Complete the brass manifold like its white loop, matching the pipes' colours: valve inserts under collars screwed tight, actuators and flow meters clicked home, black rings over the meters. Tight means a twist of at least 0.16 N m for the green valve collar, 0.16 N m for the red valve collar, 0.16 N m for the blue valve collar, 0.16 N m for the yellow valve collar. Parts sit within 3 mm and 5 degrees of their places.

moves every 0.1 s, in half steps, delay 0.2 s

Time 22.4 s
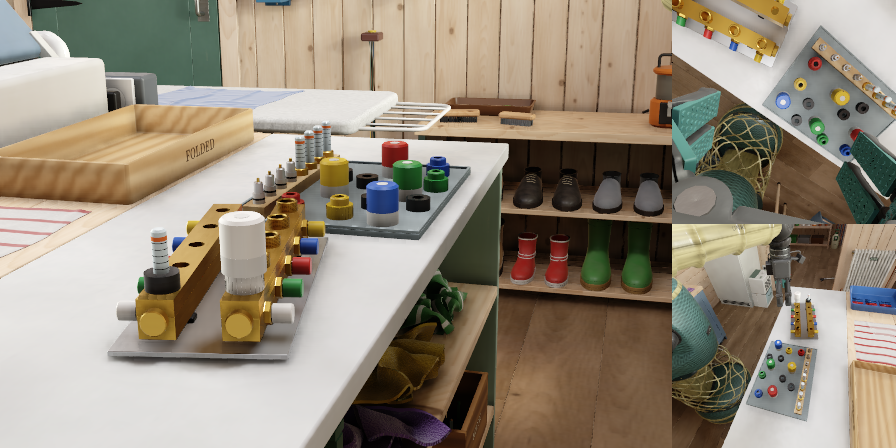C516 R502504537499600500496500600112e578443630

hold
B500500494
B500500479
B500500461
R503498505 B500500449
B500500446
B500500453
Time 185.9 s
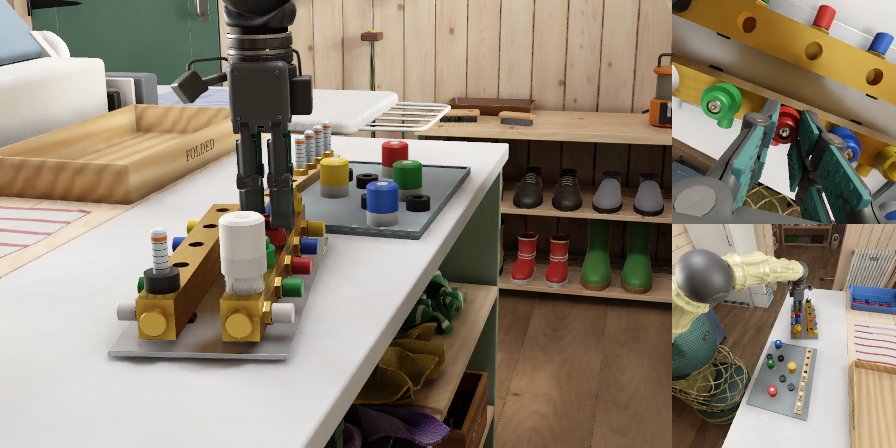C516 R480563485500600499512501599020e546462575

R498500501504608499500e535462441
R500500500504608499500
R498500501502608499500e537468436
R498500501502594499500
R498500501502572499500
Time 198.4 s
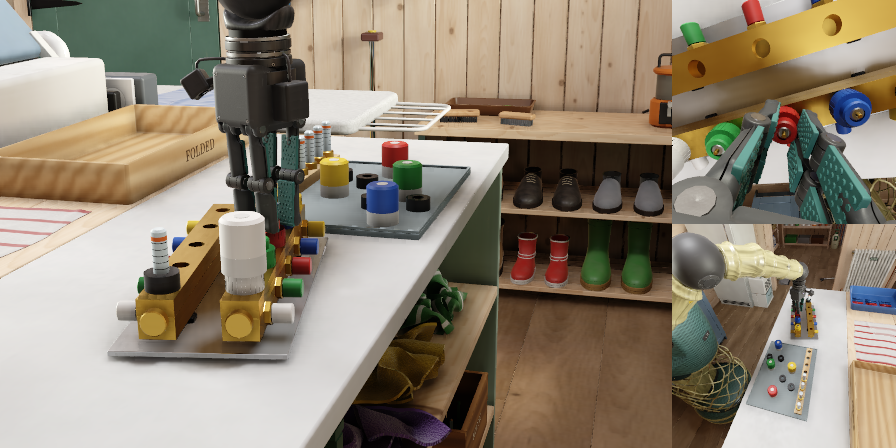C516 R480563485500600499570501571020e551457568

R500498500502592499500
R498498501503566501500
R499498503501540502500
R499498503500516500500
hold
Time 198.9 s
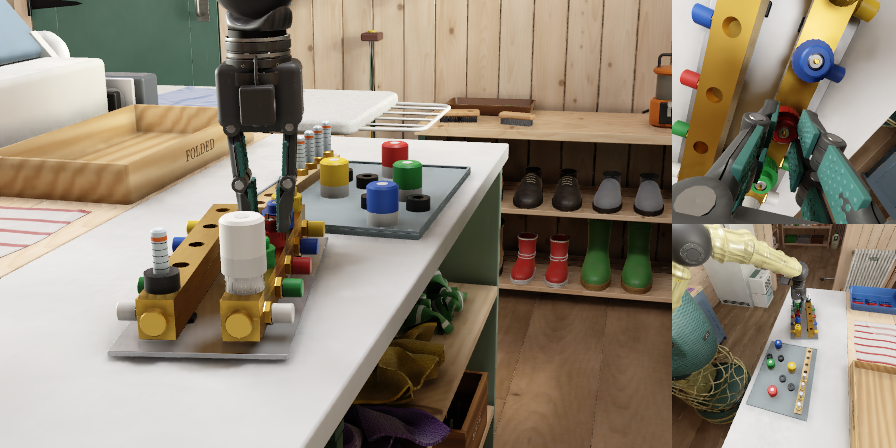C516 R480563485500600500600500494020e559449554

hold
R498498501500512500500e502498495
R498498501500524500500
R498498501501518502500
hold
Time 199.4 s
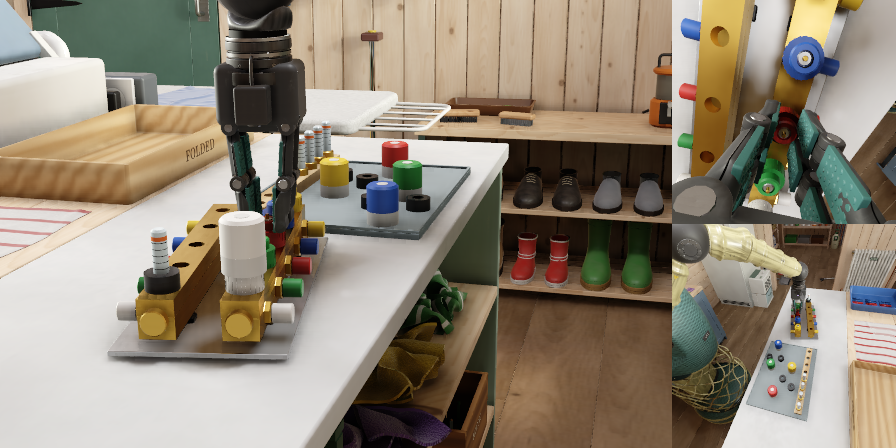C516 R480563485500600500599500484019e560448552

hold
R498500501500502500510
R498500501500502500508
R500500500
hold
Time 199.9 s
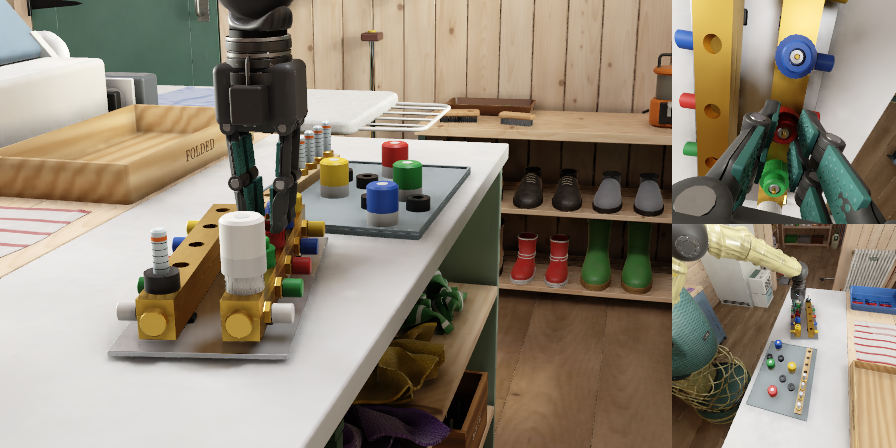C516 R480563485500600500597500476023e561448551

R502496499
R501486502e503494507
R504472509500498500530e508488514
R516468530500494500500e517476532
R529470553500488500500e527468552
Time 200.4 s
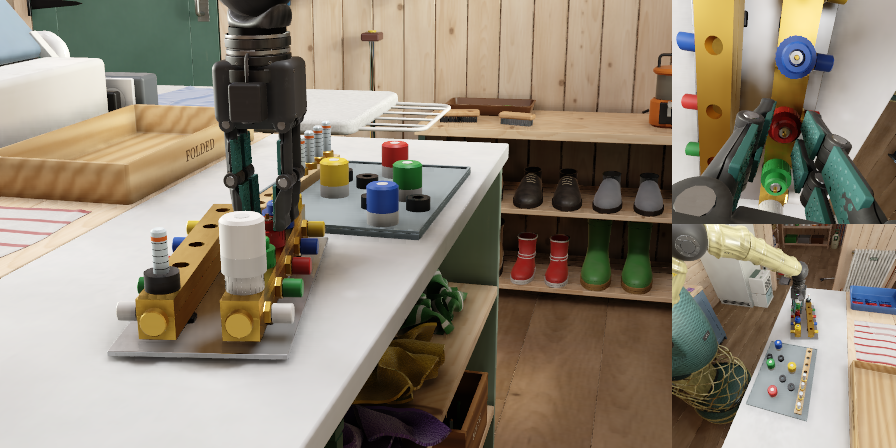C516 R480562485500600500597500476027e561447551

R539476577500484500500e532464571
R546484591500480500500e533464584
R548490597500478500500e535468589
R549496599502478499500e535474589
R549500599502478499500e535478589
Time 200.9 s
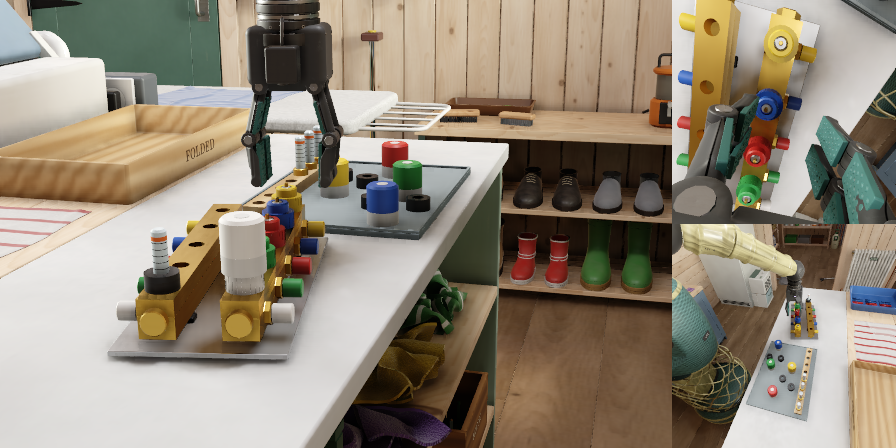C516 R488555501500600500599500487057e569439567

R549502599500478500500e535482590
R549504599499478498500e537486591
R549508599501478497500e538492588
R549510599502478499500e540496587
R549510599502478499500e543500588
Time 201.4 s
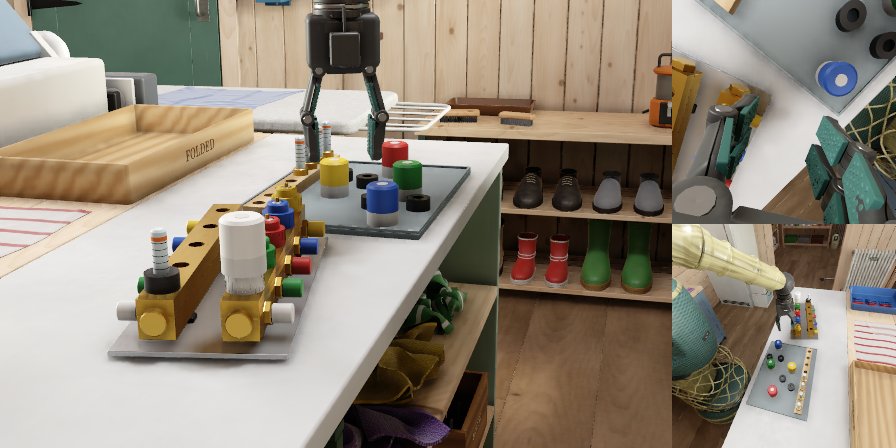C516 R501555528499600499600501508057e579433592

R548512597502478499500e543504588
R546516596502478499500
R542518587502478499500
R538518575502478499500e534514571
R529518557502478499500e522518562
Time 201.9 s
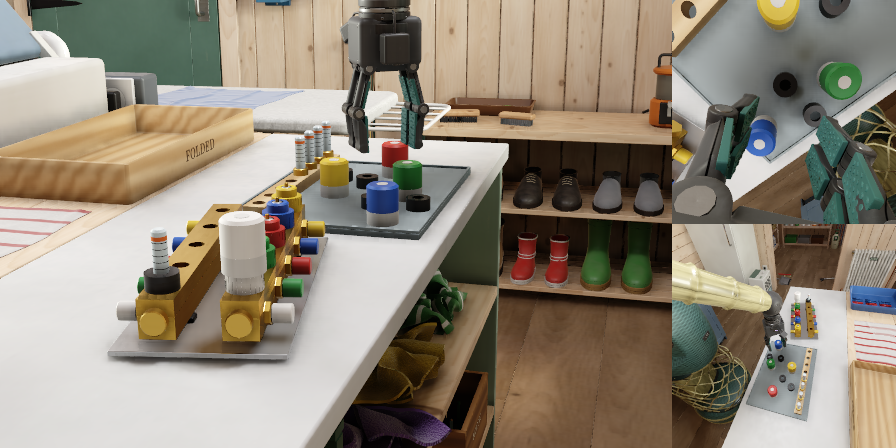C516 R514559555499600500596501529057e591433616

R521520543499478498500e513516544
R511516524499484498500e505510524
R505510509502492499500e498506511
R501506504e497502503
hold
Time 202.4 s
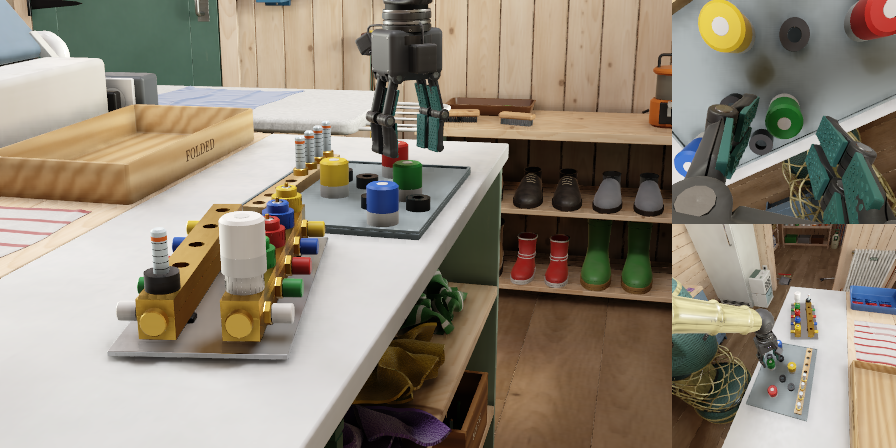C516 R522564569500600499588500547057e597437630

R500500500500500500500
hold
R499500498500500500492
R499512496
R498524494
R497536497
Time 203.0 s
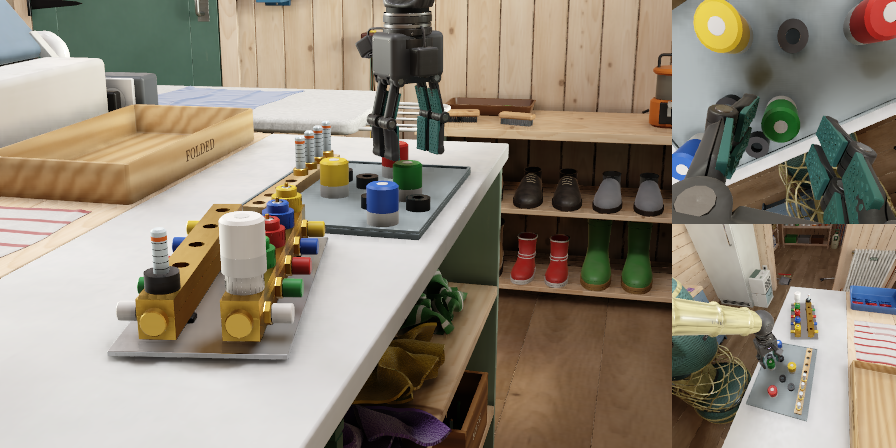C516 R522565570500600500588500548055e597437631

R500542500e474510493
R500532500e479510495
R500518500e488506496
R501508497e495502498
R502504499
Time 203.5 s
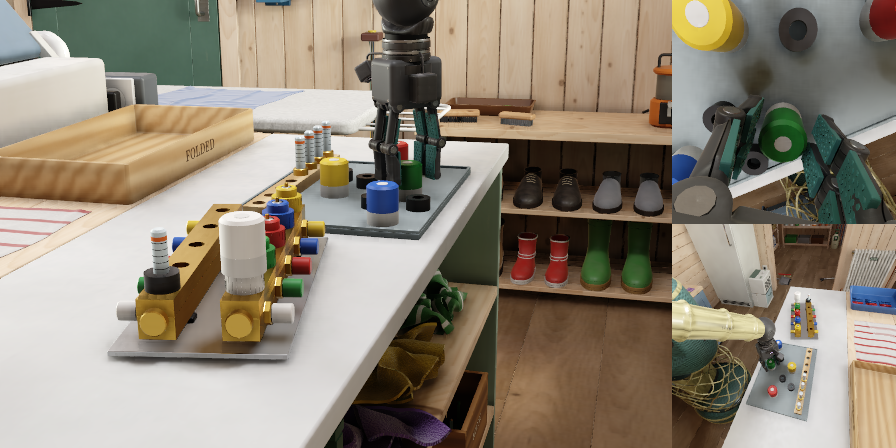C516 R521574569500600500588500548049e591439629

hold
hold
R499498498500500500460
R499498498500500500460
R500500500500500500460
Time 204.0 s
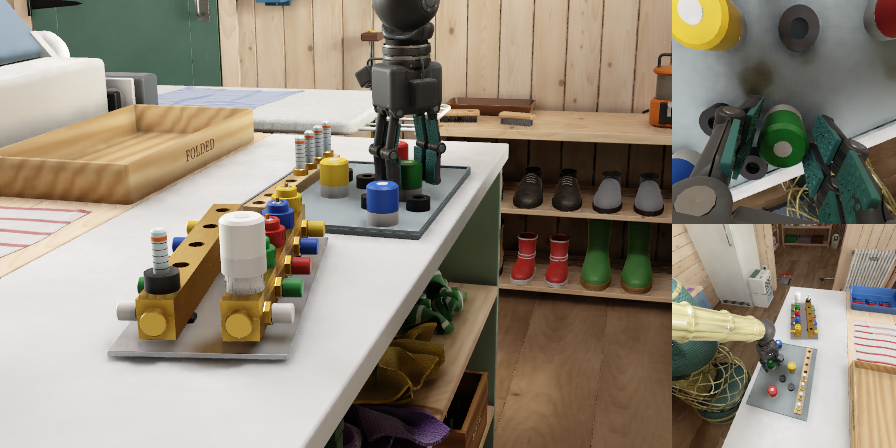C516 R522575569500600500588500548049e590439628

R500502500500500500490
R500500500500500500490
R500500500500500500490
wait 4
R499486498
R497468493500498500500
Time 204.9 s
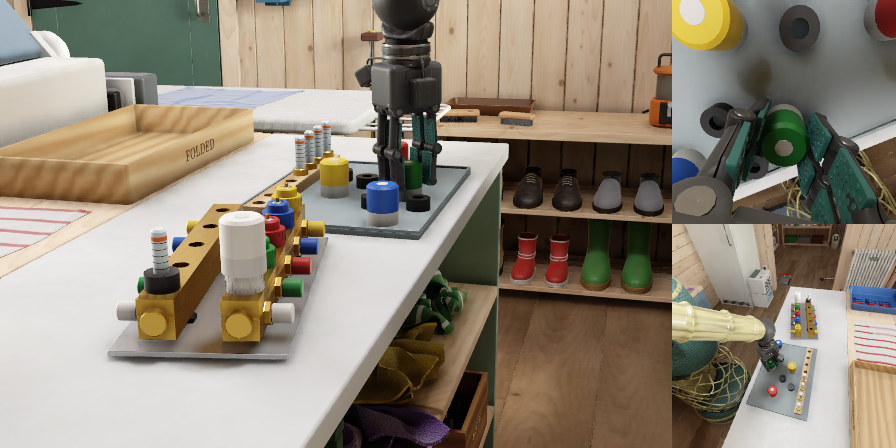C516 R521575569500600500588500548037e590439628

R490450474500494500500e512492498
R480442454500488500500e501492487
R470446434500482500500e484494474
R464452419500478500500e468500463
R463462409500476500500e459504456
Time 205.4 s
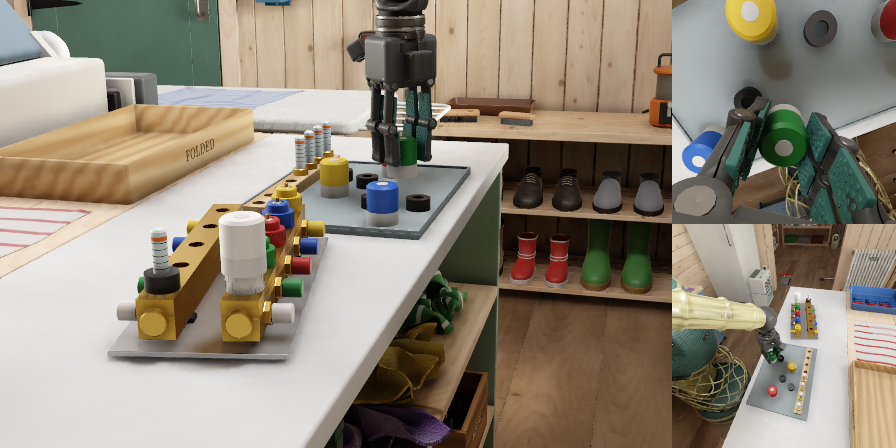C516 R518564562500600500584500554037e592437627

R461468406500476500500e453508452
R459474406498476501500e450510449
R459478404498478501500e449512447
R459482404498478501500e448516443
R459484404498476501500e449518440
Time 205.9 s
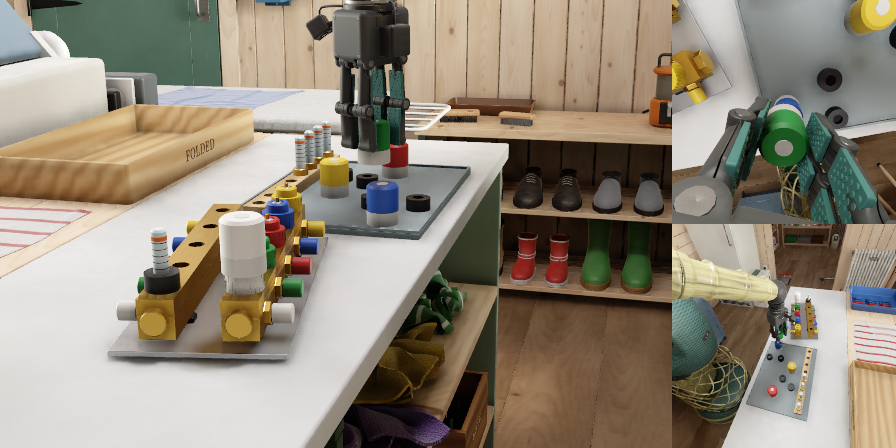C516 R508554538500600501570499571037e581438615

R459488404498476501500e449520440
R461490404498476501500e450524438
R461492404499476503500e451526435
R459494404499478503500e452528433
R459494404500478500500e454532430
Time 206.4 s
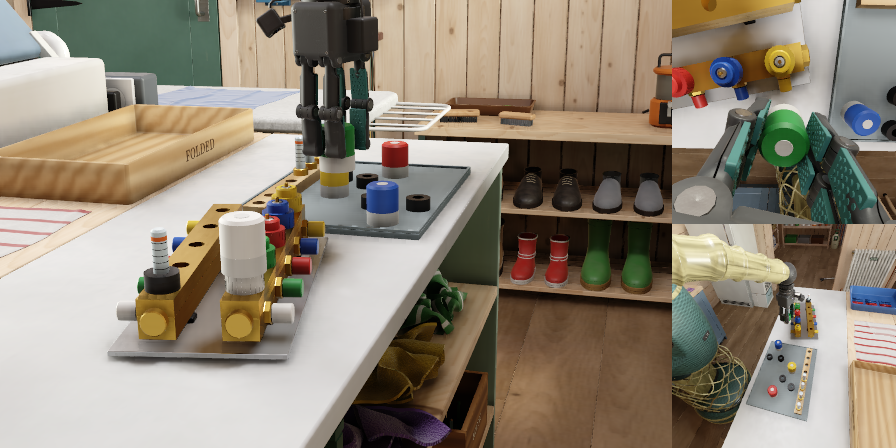C516 R497551512501600500553499585037e567444598

R459498404500476500500e455536427
R459502404498476501500e457538429
R462502407499476503500e460540430
R465504415499478503500
R470508428498478501500
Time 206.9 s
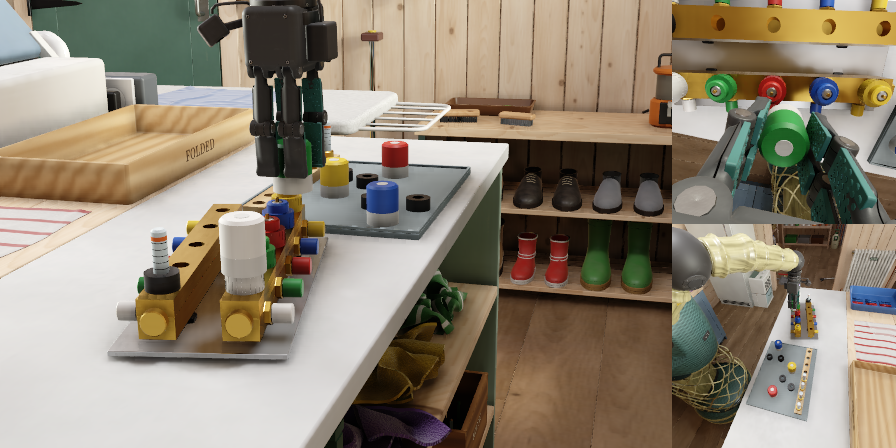C516 R485550486501600501533499594037e554453578

R476510445498476501500
R483512462499478503500
R489510478499484503500
R496508489500490500500
R499504496500496500500
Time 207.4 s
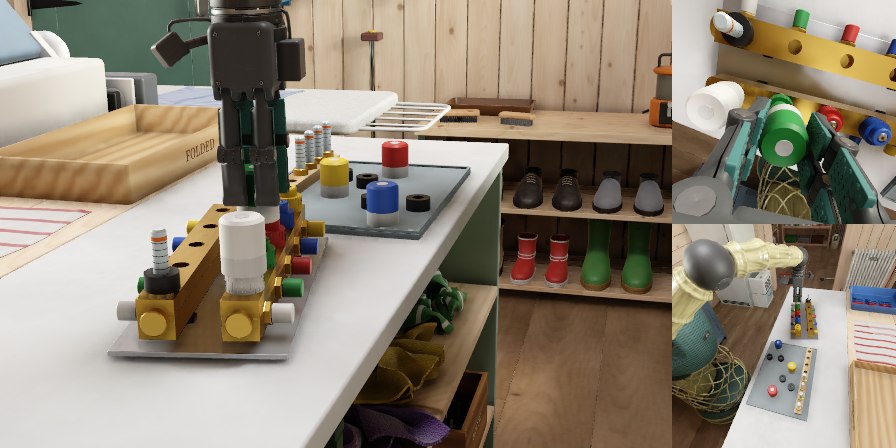C516 R478553470500600500513500599037e546462563

hold
hold
hold
R500508500e494508507
R500516500
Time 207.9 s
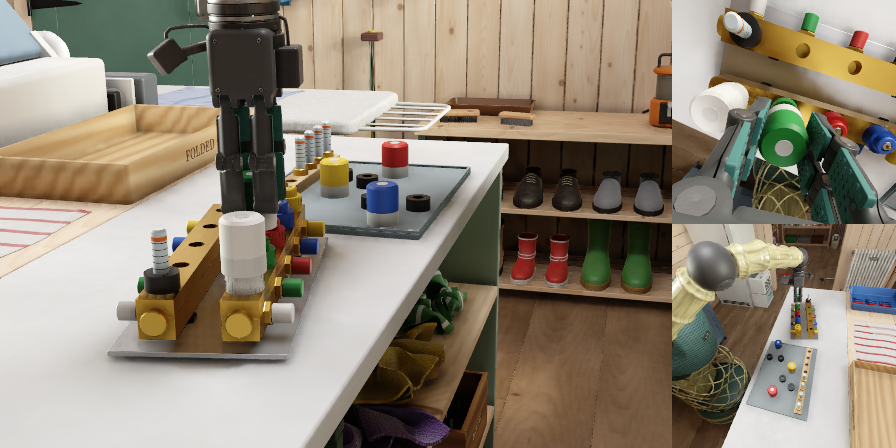C516 R478553469500600500510500600037e545464562

R500520500
R502518499
R502516499
R500516500
R501518502
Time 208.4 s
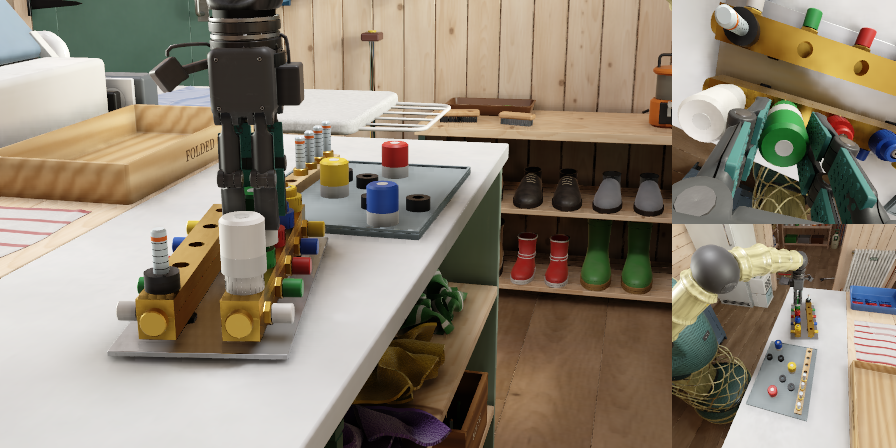C516 R478558469500600500510500600037e544466563

R500522500
R500528500
R500534500
R500534500
R500532500
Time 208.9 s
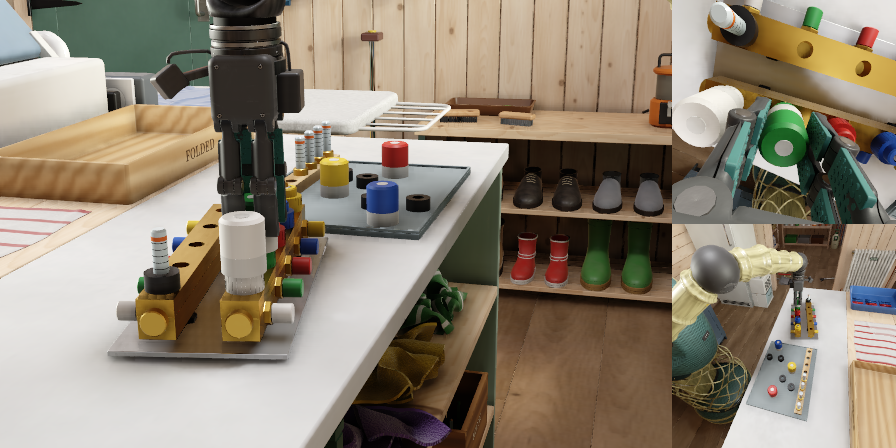C516 R478559469500600501510500599037e544466562

R500520500
R500508500
R500504500
Re494506507
hold
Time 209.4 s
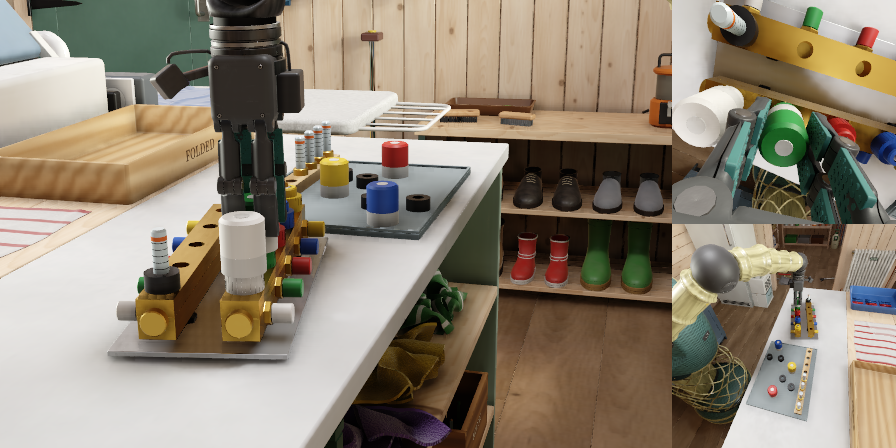C516 R478559469500600500510500599037e544466562

hold
R500500500
R500496500
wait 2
R500496500500500500510
hold
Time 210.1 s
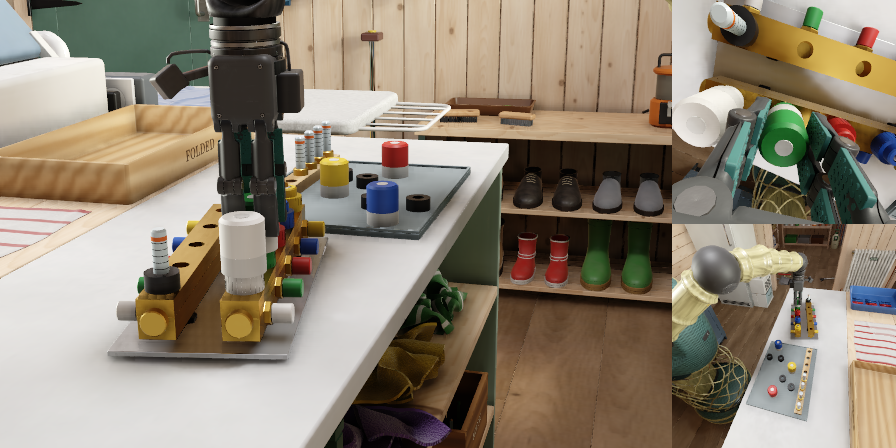C516 R478559469500600500510500599037e544466562

hold
hold
R500492500
R502476499
R503462501
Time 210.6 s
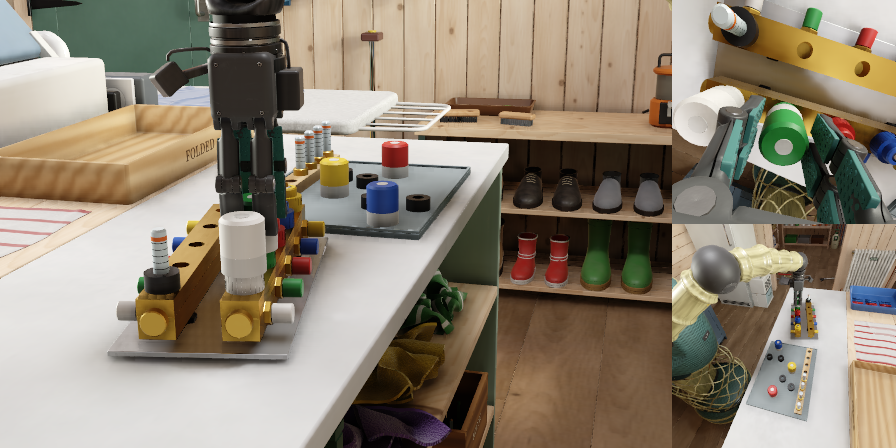C516 R478558469500600500510500599047e544466563

R502456506
R507462523500500500511
R514472548e513480551
R522482573
R527490592
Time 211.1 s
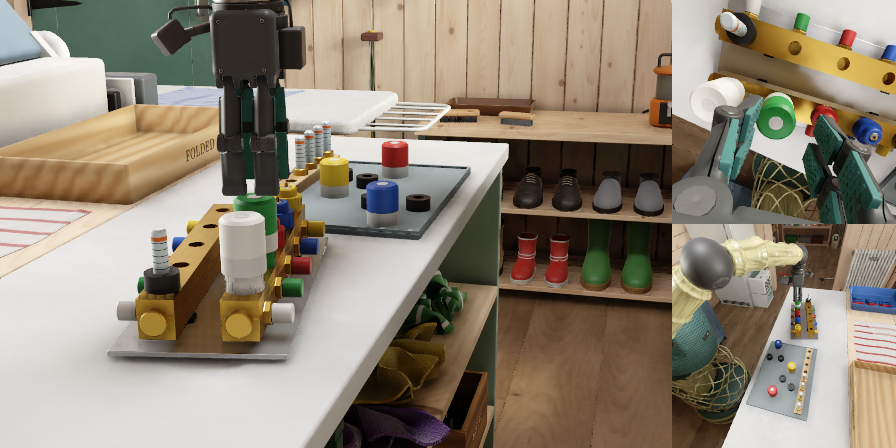C516 R479549472499600501510500599058e547461565

R530496600499498498500e527474592
R533500601e529480596
R532504604e532482593
R532504604e535484591
R533506601e537488589
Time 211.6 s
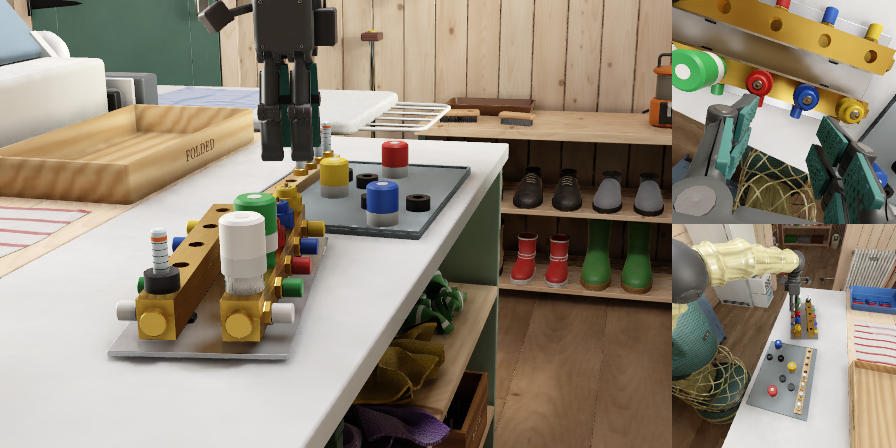C516 R487547498500600500509500600058e554454588

R532508604502500499500e538492588
R532510604e540496587
R531510602e541498585
R531510602e543500584
R531510602e545504583
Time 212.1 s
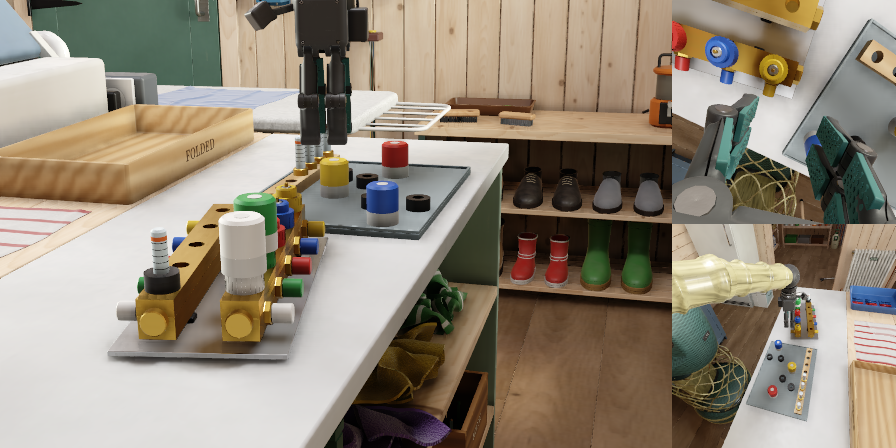C516 R496550526500600500509500600058e564451612

R531514602e549508582
R531514602e550512579
R531514602e554514578
R533514601e556516577
R531516602e558520576
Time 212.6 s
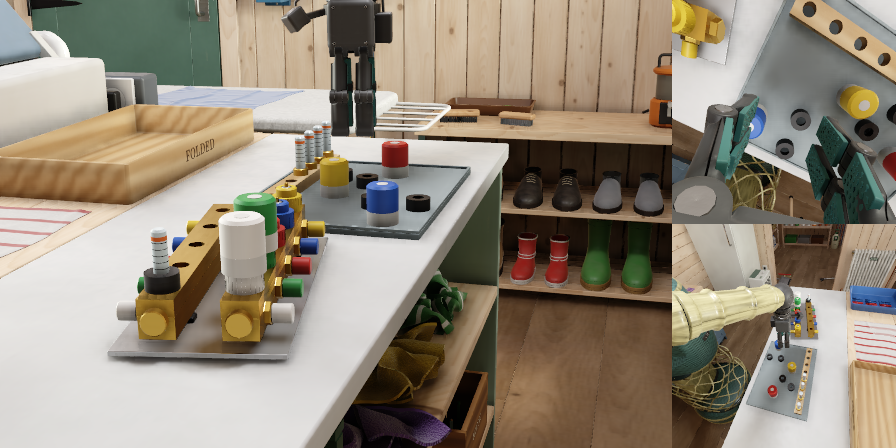C516 R504553554500600500509501600058e577453636

R530518600502498499500e557524575
R530518600e561528573
R530518600e562530570
R530520594e559532563
R526522582e553530554
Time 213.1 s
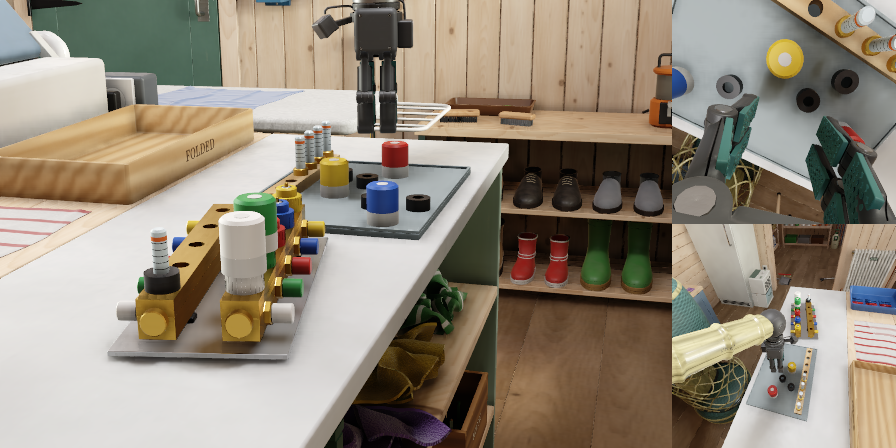C516 R513558581500600500508500600058e593460657

R520520567e543528544
R515518550
R510516532
R504510516
R500506506
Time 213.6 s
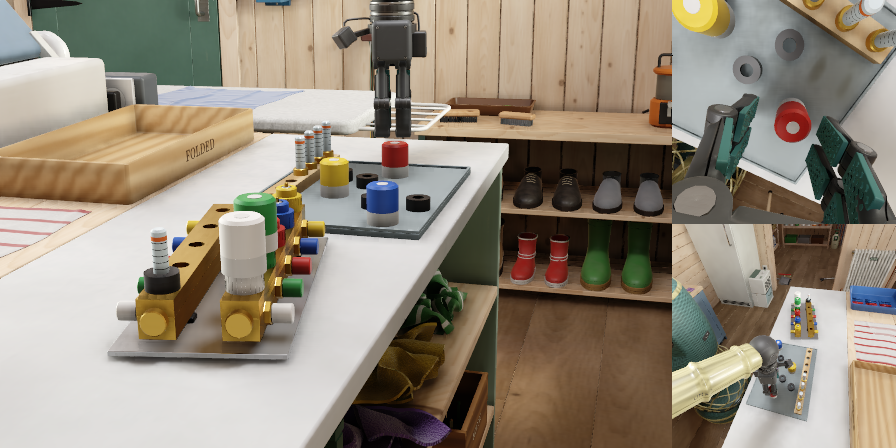C516 R519564600500600500508500600058e607468671

hold
hold
hold
R500512500500500500492
R500526500
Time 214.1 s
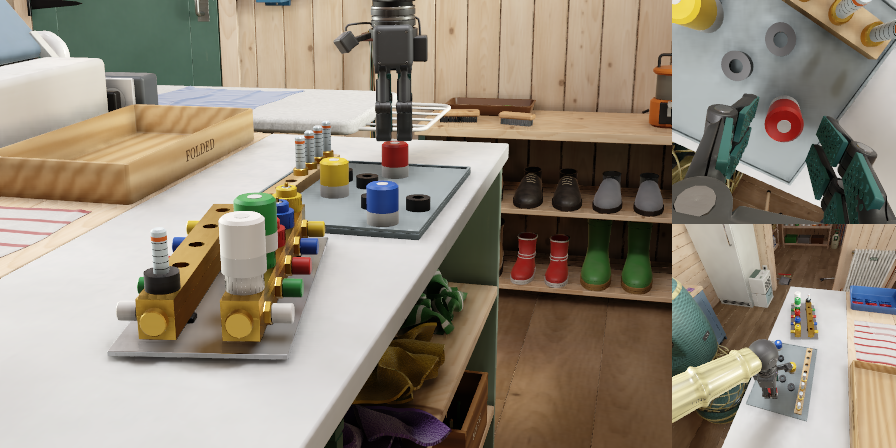C516 R519565602500600500508500600058e608469672

R500538500
R500540500e487516505
R502530499
R502518499
R501508497
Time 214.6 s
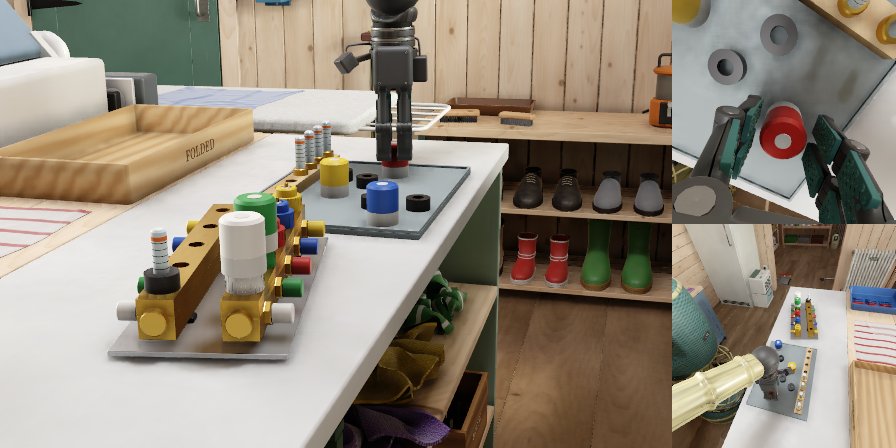C516 R519573602500600500508500600050e605471673

R499504498
hold
hold
R502498499500500500460
R501498497500500500460
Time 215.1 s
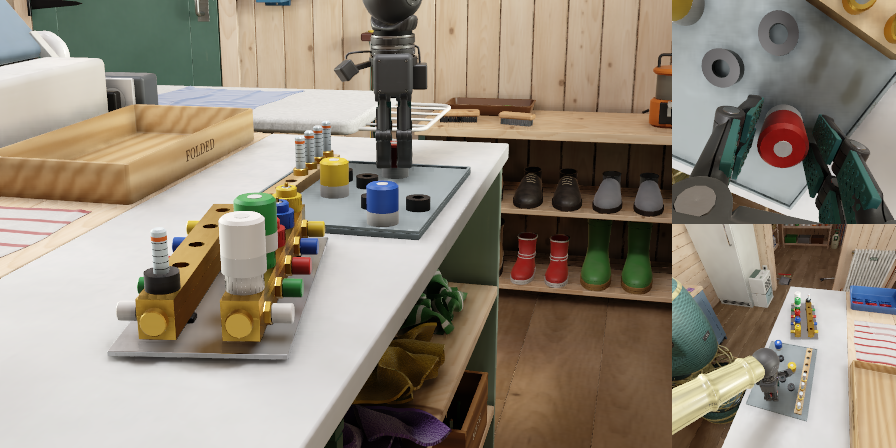C516 R519575602500600500508500600050e604472673

R499500498500500500460
R500500500500500500462
hold
hold
R498488494
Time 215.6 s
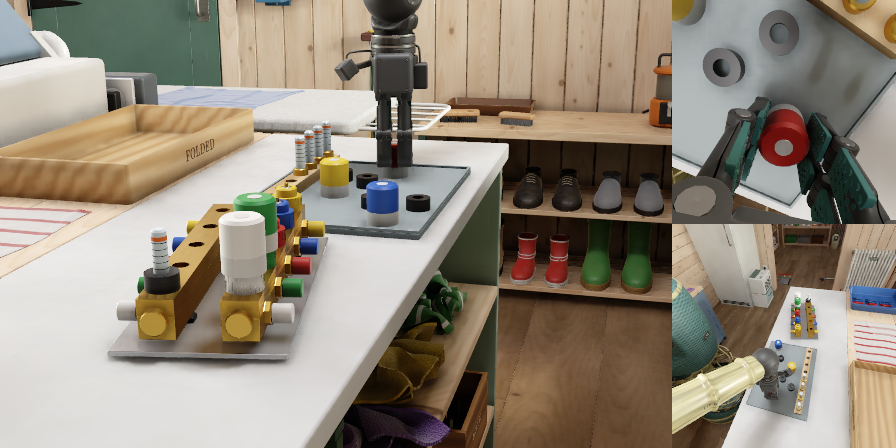C516 R519575602500600500508500600037e604472673

R494472485
R487462460e482478477
R480458437e466470462
R473462418e451464446
R468464407e444462438
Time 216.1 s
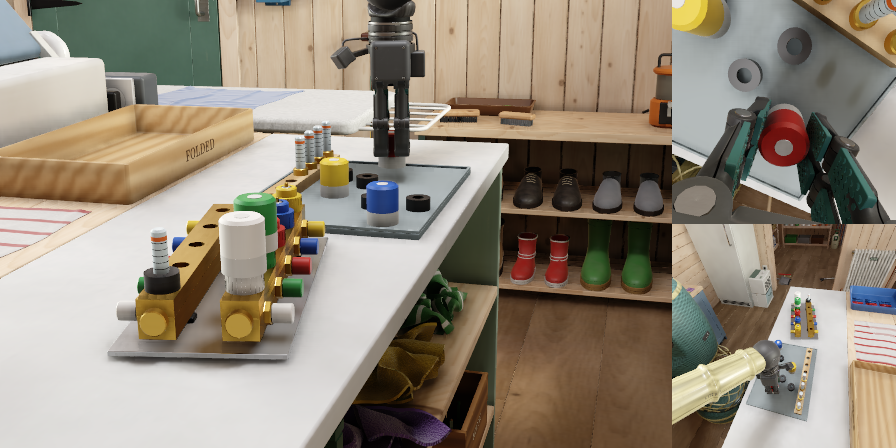C516 R517569596500600500508500600037e603469670

R469468403e442466433
R469472403e444470432
R469474403e445474431
R467476403e445478429
R466478402e446482427
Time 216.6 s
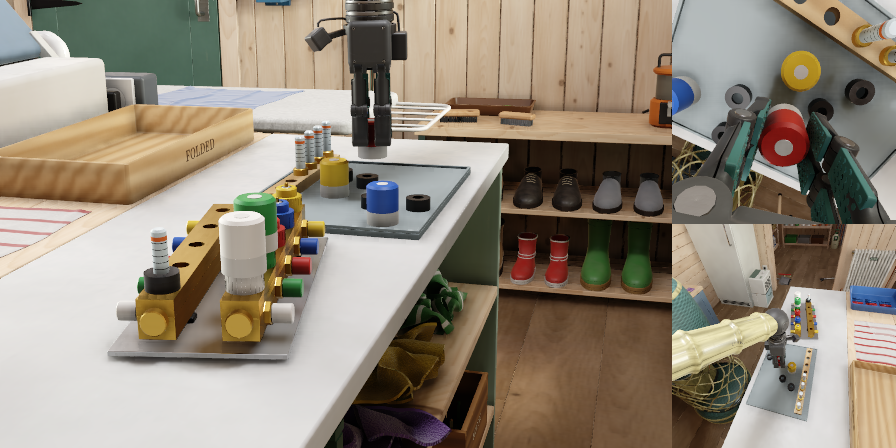C516 R509560571500600501508499600037e588459653

R466478402e450484425
R469480403e451486424
R468480401498502501500e453490424
R466484402e453494422
R466486402e454496421
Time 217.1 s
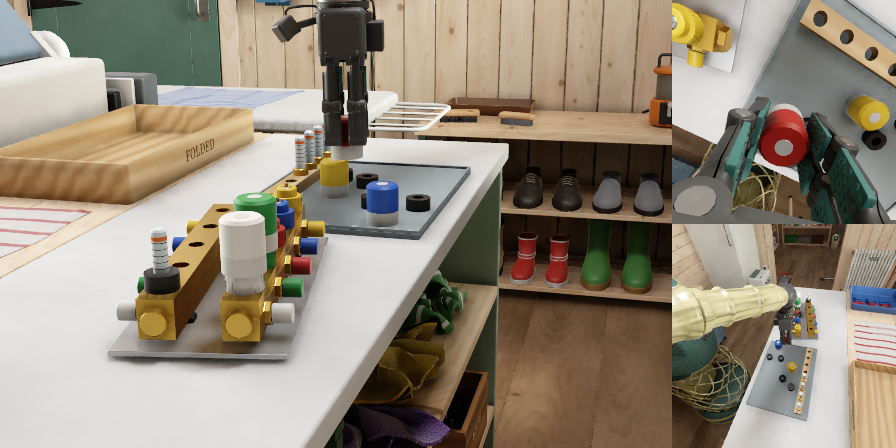C516 R500554545500600500509499600037e573454632

R466486402e458498420
R468486401e459502417
R468488401e461506416
R467492403e463510416
R466494402501502502500e463514416
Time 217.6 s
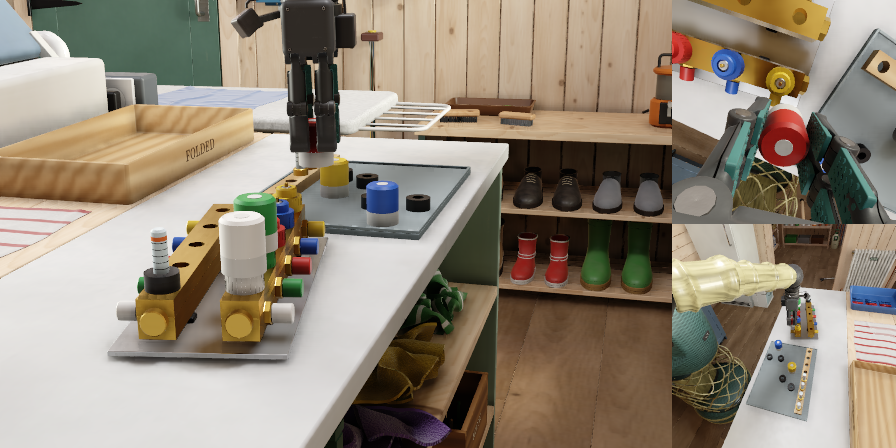C516 R491550518501600500509500600037e561453609

R469496403e466516417
R472502412e470516424
R476506426e477518434
R481510445
R487514462
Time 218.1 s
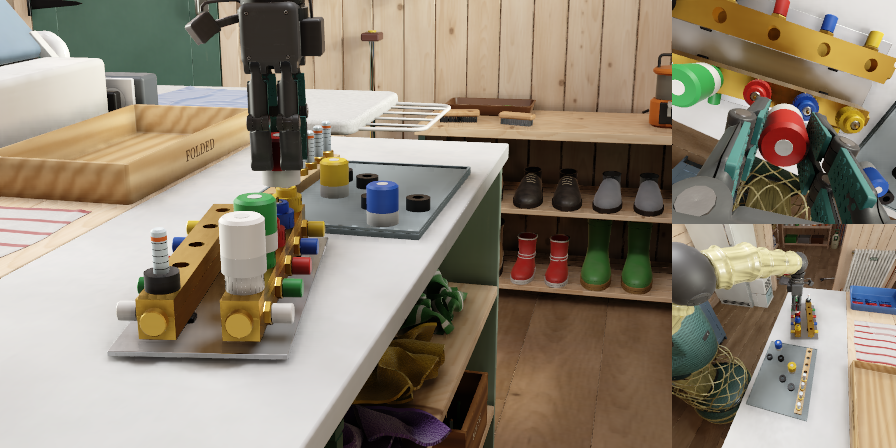C516 R482550492500600501510499599037e551457586

R494514479
R497512493
hold
hold
hold
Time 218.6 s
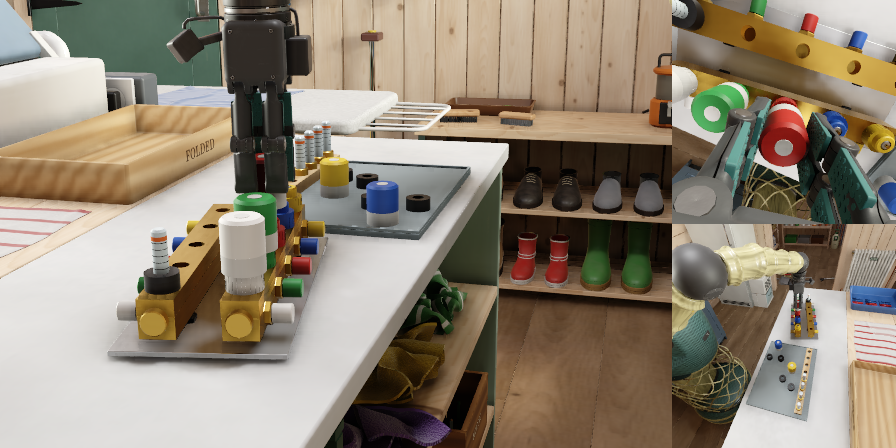C516 R480553485500600501510500599037e548460577

hold
R500508500
R502518499
R502520499
R499518498
R499516498e491512504
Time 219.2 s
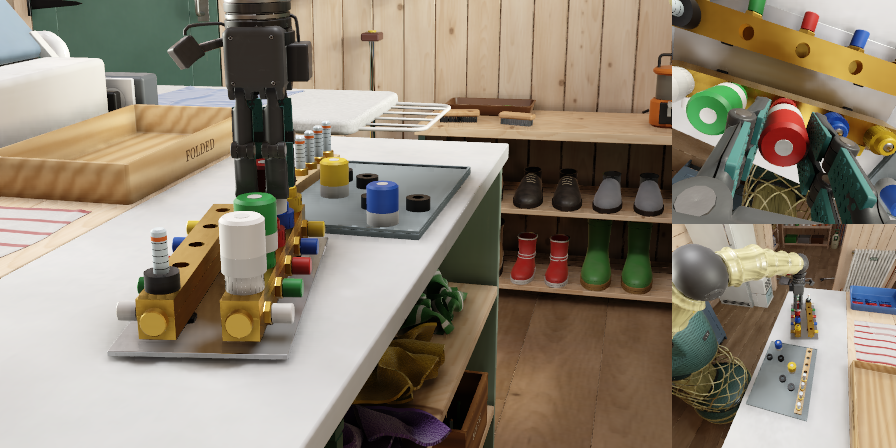C516 R480555485500600501510499599037e547461577

R500518500e491512505
R500518500
R502522499
R502528499
R500534500499500498500
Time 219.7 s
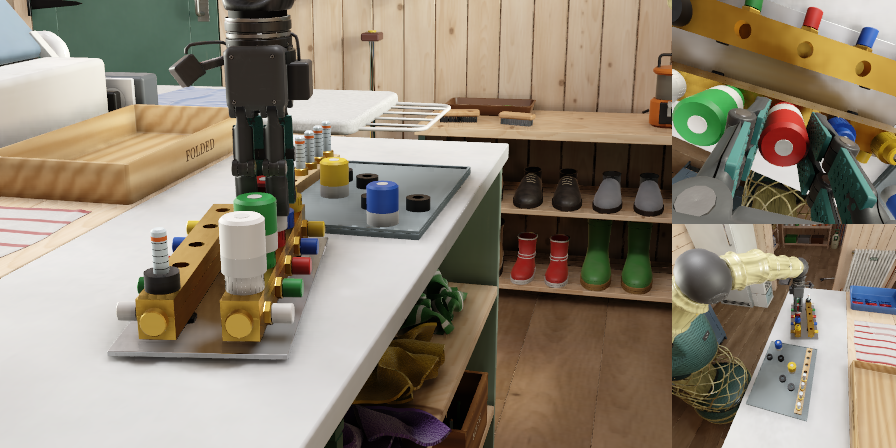C516 R480559485500600500510500599037e546463577

hold
R500530500
R500518500
R500506500
R500504500
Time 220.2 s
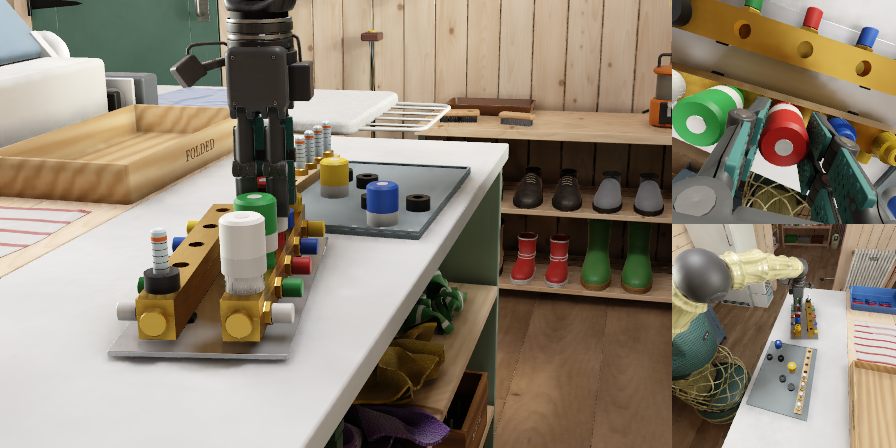C516 R480559485499600500510500599037e546463577

hold
hold
R500500500
R500496500
R500494500
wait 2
R500494500500500500510
hold
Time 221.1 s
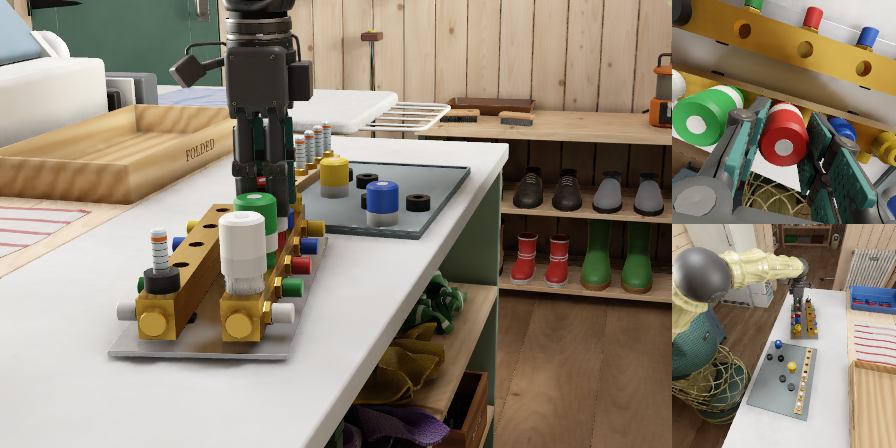C516 R480559485500600500510500599037e546462577

hold
R502502499
R502494499
R502478499
R501462502e507492506
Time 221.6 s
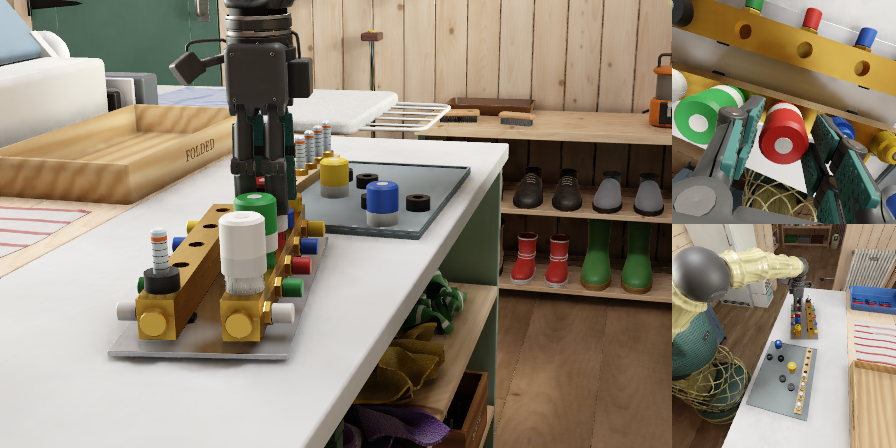C516 R480558485500600500510500599047e546462577

R501454504e508490510
R509460518499500498511
R522470541
R537484563
R546498579e534474577
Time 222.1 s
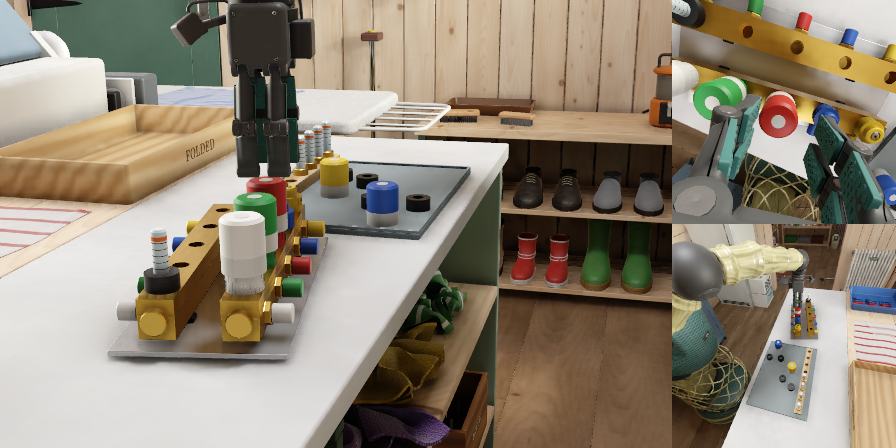C516 R481549488500600500510500599058e549459580

R551510587e533480584
R550518590e534484583
R550524590e537488580
R551526587502502499500e537492578
R550530586e535496574
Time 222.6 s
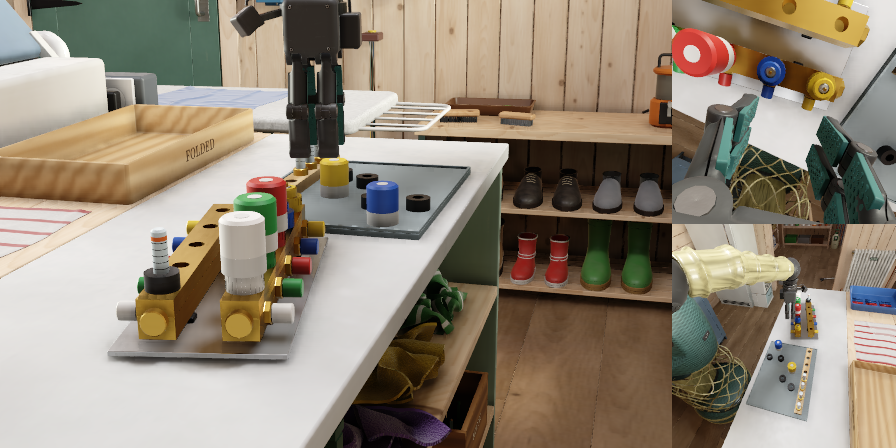C516 R494550510500600499510501599058e558452600

R548532584e536498572
R545534577e534502566
R541534566e528504556
R531532552e520504541
R521528537e513504529
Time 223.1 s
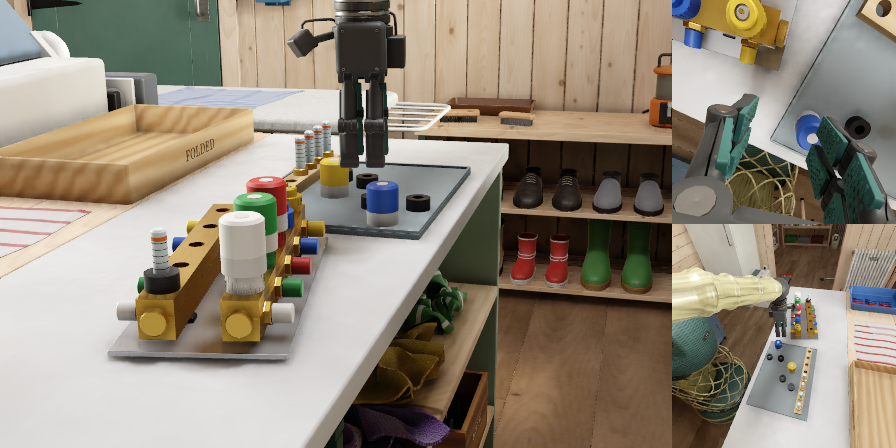C516 R507559532500600500511500599058e568451620

R514522525e505506518
R507516512
R501508504
hold
hold
